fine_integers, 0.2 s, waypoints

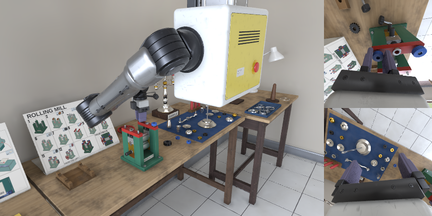R 327 -422 320, -31 -21 -93, -57 82 0, 94. L 436 -16 201, 0 0 -100, -95 31 0, 27. Base. Camera -376 710 625, 64 -70 -32, -74 -67 -2
32667,-42207,31978,8329,-26421,1604,9400,43638,-1614,20110,-18402,25434,4,2664,0,0,0

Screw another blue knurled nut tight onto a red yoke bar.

32684,-42139,31882,8231,-26499,1574,9400,43594,-1665,20071,-18373,25487,6,0,1,46,1
